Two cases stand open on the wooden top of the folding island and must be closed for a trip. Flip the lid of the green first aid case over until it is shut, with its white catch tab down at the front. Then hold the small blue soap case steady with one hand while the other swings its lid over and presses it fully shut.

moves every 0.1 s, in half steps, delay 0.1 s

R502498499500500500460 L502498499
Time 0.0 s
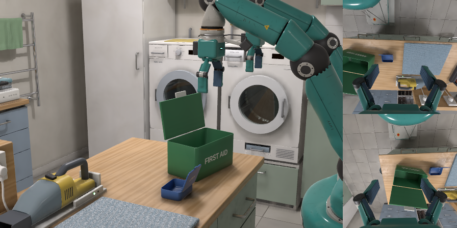C513 R569548625500600500454500411096e631527627 L522549532500600500454500411096e582528517

R494500502496504501500
R486504507491512504500
R474510516482522504500
R465512522473530508500
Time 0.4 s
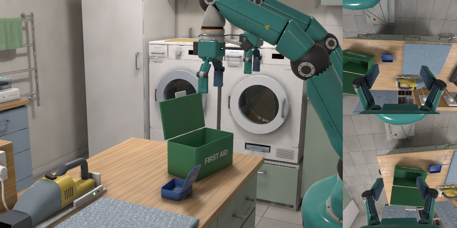C513 R567549626498600495449495414073e630528628 L523549532500600500454500411096e582528516

R457516529467536510500
R452516533464538511500
R451516535464540511500
R452516537464542511500
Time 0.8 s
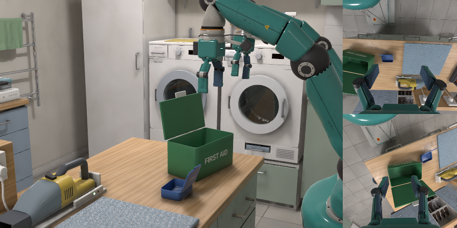C513 R557553633487595473429472435056e627531635 L523549532500600500454500411096e582528516

R452516537462544512500
R450514538462542512500
R450514538464542511500
R449516536464542511500
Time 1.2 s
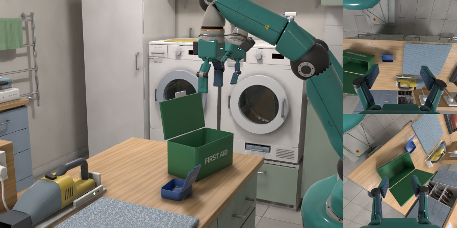C513 R546557641468583454417452471056e628534644 L523549532500600500454500411096e582528516

R449516536464542511500
R449516534464542511500
R447518530464544511500
R446520527464544513500
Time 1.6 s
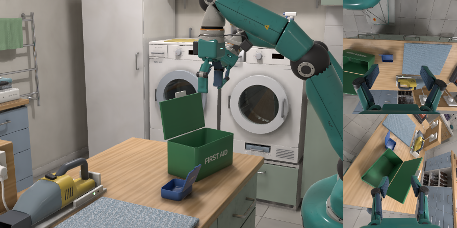C513 R534561649446566447419443512056e630536650 L523549532500600500454500411096e582528516

R449522519464540513500
R453522511468536512500
R460520502478528508500
R470516494487516505500
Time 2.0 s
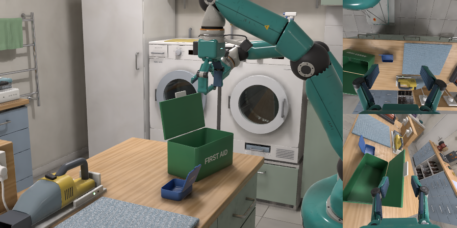C513 R523567653427548451432445549056e632537653 L523549532500600500454500411096e582528516

R482510492494508502500
R489506493
R496502495
hold
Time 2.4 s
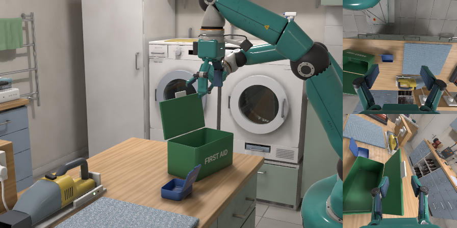C513 R519570652424545453435447555056e631537653 L523549532500600500454500411096e582528516

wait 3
R502496499
hold
hold
R499498496 L500498500
R485504489 L498504501501496497500
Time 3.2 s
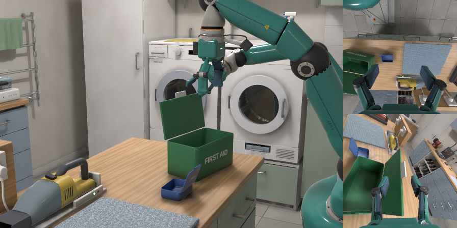C513 R519569652424545454436446554056e631537653 L522549532500600500454500411096e582528516

R468512478 L495514504502490495500
R455520470 L489526506503484490500
R451524467 L486534509504478488500
R465520470 L483538511504476488500
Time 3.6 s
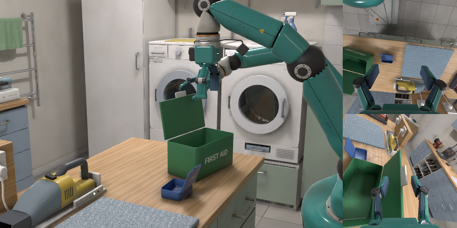C513 R513572648424545453435446554056e626540652 L521552533504600501461503408096e580529517

R487510471 L483542511505474485500
R511498472501500502500 L483542511505472485500
R530490472503500503491 L483542511505474485500
R543486467504500505500 L483542511505474485500
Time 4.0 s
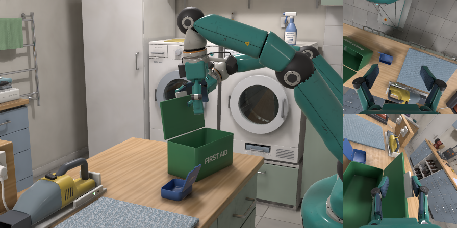C513 R510575641423545454436446554056e623540650 L516563536515599507483510402096e573533518

R550488462505500507482 L481542511505472485500
R555494458507500506500 L481540511505472485500
R558502455507498506500 L481540513506474487500
R554512456507500506500 L481542513506474487500
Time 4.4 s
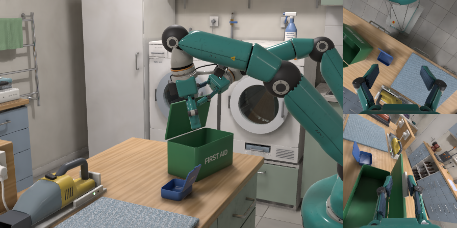C513 R521574632421543456439440552038e634532647 L512573539524596515505514401096e566539519

R549518460507500506500 L481542511505474485500
R544526464507498506500 L479542512505472485500
R539534468507498506500 L479542512505472485500
R536542470507500508500 L479542512505474485500
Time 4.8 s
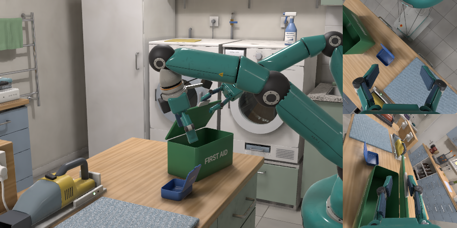C513 R530578625419541457441436549038e644527645 L508581541530593523524516404096e560546519

R532548471507500508500 L479542512505474485500
R527558475507500506500 L479542512505472485500
R523564481505500507500 L481542511506472487500
R517558487505500507500 L481542513506474487500
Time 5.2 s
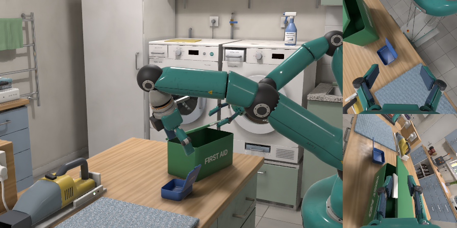C513 R538591618417538460445430546038e645527644 L503592544535587534547515413096e554554519

R511548494504500505500 L481540513505474485500
R505538496503500503500 L481542511505472485500
R504530499503500503500 L481544511505472485500
R504518499 L481542513505474485500
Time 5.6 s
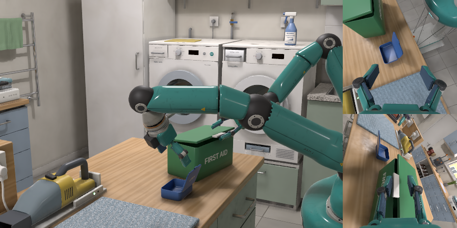C513 R539602617416536461448427544038e640529646 L499602547536582545566512425096e550560518

R502510499 L481542513505474485500
R500506500 L483544513505472485500
R500504500 L485544510505472485500
R500504500503500501500 L487544511506472487500
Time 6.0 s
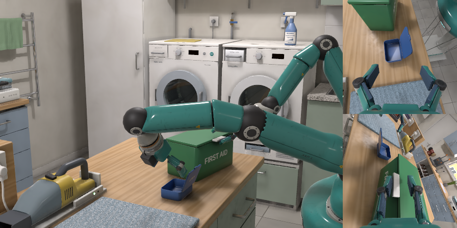C513 R540605617415536461448426544038e637530646 L495612550536575555580505441096e546567516

R500504500 L488544513506474487500
R502504499 L491540510504484492500
R504506499 L495536508501492497500
R510506492 L498528507
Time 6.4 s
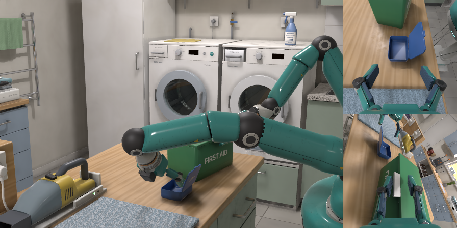C513 R539606617415536461449426543038e636531647 L492621552533571562588500453096e545571514

R518502485 L500522504
R530496476 L501514502500500500500
R536494471 L502506499
R526494479 L502500499
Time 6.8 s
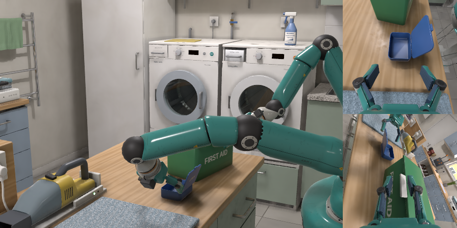C513 R544607613415536461449426543038e637530646 L492627554532571563589500455096e544573514

hold
hold
hold
R502496499
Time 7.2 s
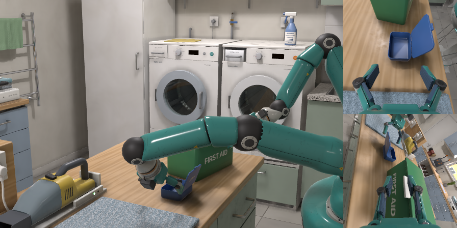C513 R546607611415536461449426543038e639529645 L492627554532571563589500455096e544573514

hold
L502496499
L502494499
hold
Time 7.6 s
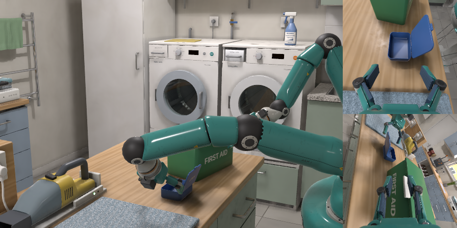C513 R546607611415536461449426543038e639529645 L492627554532571563589500455096e544573514

hold
hold
L502508506507500495500
L506520511516500492500
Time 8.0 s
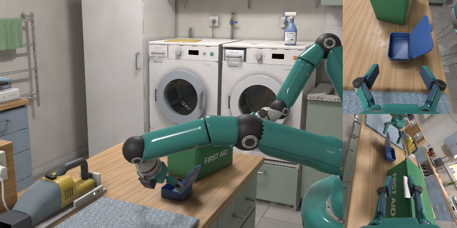C513 R546607611415536461449426543038e639529645 L492627554532570563589500455096e544573514

L510530520524500489500
L513530529527500488500
L516526530522500490500
L516520526512500493500
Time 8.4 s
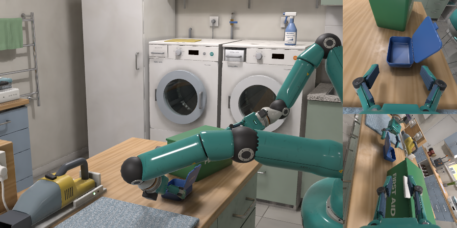C513 R546607611415536461449426543038e639529645 L494634559538555574589500454096e542581514

L511514519505500496500
L507508514
L505504509
hold
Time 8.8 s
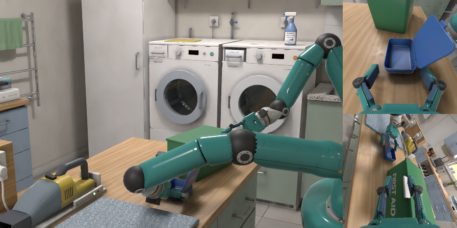C513 R546607611415536461449426543038e639529645 L496637563539552576589499454096e541583515

hold
L502498499500500500472
hold
hold
hold
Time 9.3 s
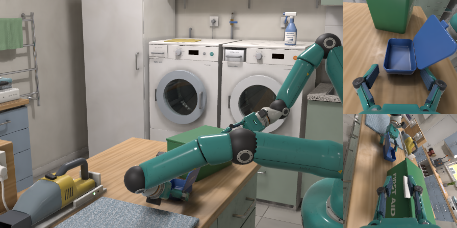C513 R546607611415536461449426543038e639529645 L497637563539552576589500454094e541582515

hold
hold
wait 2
L500498500500500500495
hold
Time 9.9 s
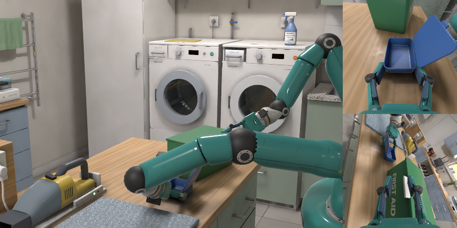C513 R546607611415536461449426543038e639529645 L497637563539552576589500454072e541582515

hold
hold
hold
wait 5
R498502484504494499462 L506498500501498502500
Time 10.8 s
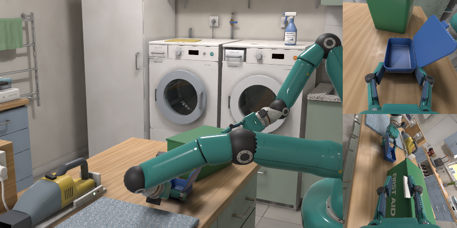C513 R546607611415536461449426543038e639529645 L496637563539552576589500454072e541583515

R493510464508488499500 L513496500
R490518444515480499500 L521496499
R489528430520474497500 L527498498
R488534421524470495500 L530498500
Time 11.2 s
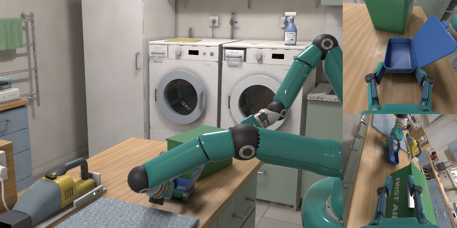C513 R545608606418538458446424536038e635530643 L498637563538552577589500455072e543578513

R487538415526468497500 L528498500
R484538412526468497500 L520498501
R482536413526468497500 L513500501
R479528420524470495500
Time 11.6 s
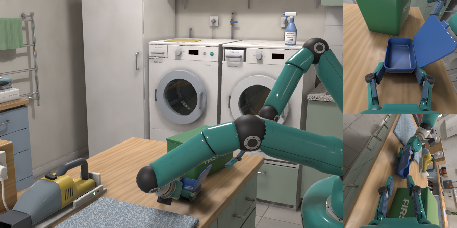C513 R542617588430549448438422508033e624533635 L504637563538552577590500455072e545572511

R476520430520474497500
R475512445513484500500
R478506459506492500500
R484500474
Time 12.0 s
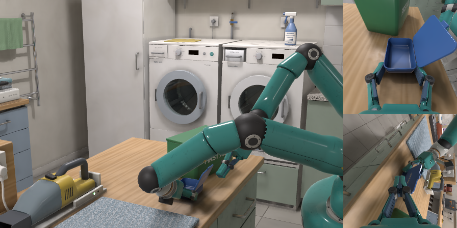C513 R536623571443561444438424481000e615537625 L505637564538552577589500455072e545571511

R490496485
hold
hold
hold
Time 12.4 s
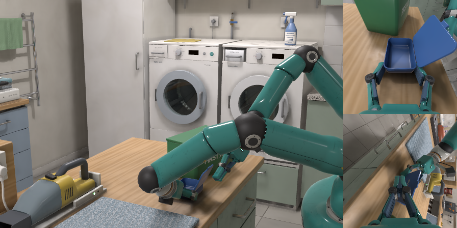C513 R533623567444561444438425480000e613538622 L505637564538552577589500455072e545571511

R486490507
R472484517502500499500
R464482518504502499500
R461480515506504498500
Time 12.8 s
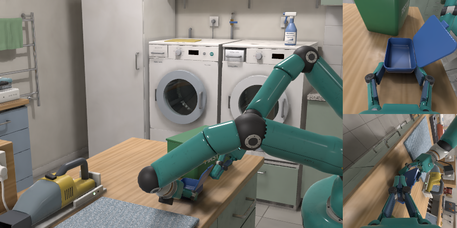C513 R531622568444561444438425480000e612539623 L505637564538552577589500455072e545572511

R456484512507506497500
R454490513508506499500
R457500512506506500500
R460506508506506500500
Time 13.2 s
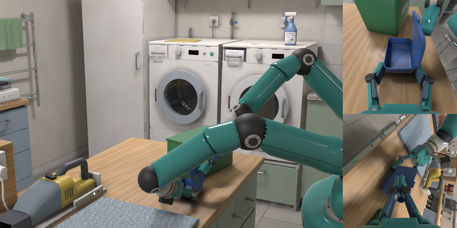C513 R521619572443565449436427478000e610541622 L505637564538552577589500455072e545572511

R467514504508506499500
R473518502506506500500
R479518501506504500500
R485518501504504499500
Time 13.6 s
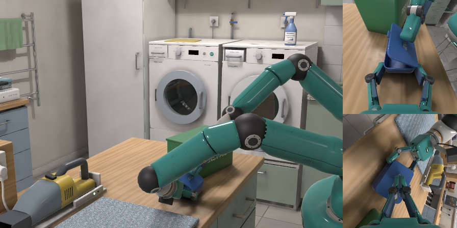C513 R514622573442568455434428477000e605545619 L505637564538552577589500455072e545571511

R491514499504504499500
R494514500
R494510502
R497508503
